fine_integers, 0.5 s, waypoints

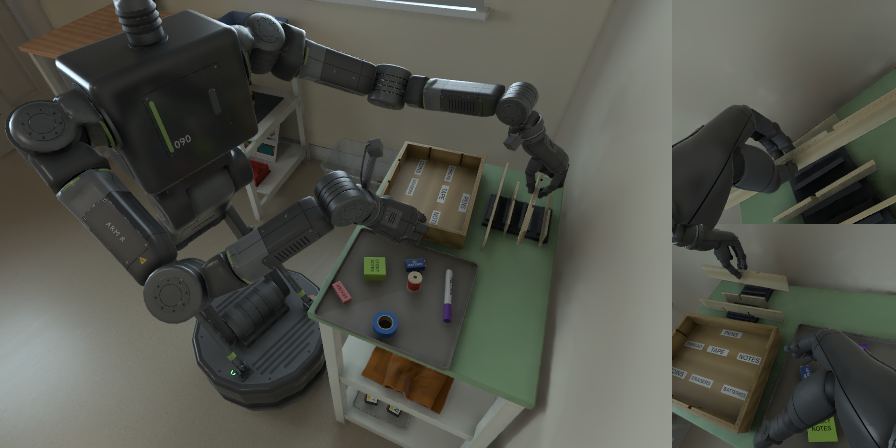R 422 206 966, -44 56 -70, 89 37 -26, 96, tips 15 -12 123, 21 106 124, 4 106 125, -13 107 122, -28 104 102. L 602 523 908, 0 0 -100, -97 -26 0, 4, tips 16 -38 125, 23 -57 126, 5 -57 125, -9 -41 58, -20 -38 57. Base. Camera 739 -277 1565, -48 46 -74, 73 68 -5
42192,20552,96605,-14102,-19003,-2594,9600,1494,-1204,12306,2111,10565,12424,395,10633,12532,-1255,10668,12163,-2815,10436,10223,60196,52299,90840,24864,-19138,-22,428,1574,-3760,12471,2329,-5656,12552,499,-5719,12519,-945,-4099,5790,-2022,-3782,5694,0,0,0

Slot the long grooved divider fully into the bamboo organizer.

42173,20561,96611,-14103,-19006,-2594,9600,1492,-1200,12307,2113,10562,12425,393,10631,12533,-1256,10665,12164,-2816,10434,10224,56609,51029,91433,18138,-25603,-83,0,1837,-6063,11568,2133,-4535,12132,543,-4649,11953,-958,-4113,5750,-1973,-3810,5692,-6,5,0
